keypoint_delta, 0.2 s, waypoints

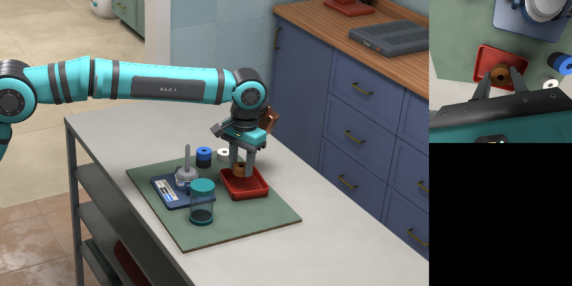R 107 953 1562, -1 100 0, -75 0 66, 41. Camera 1024, 2 49 87, 100 -4 0

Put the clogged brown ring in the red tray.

R507509501497500504506500496
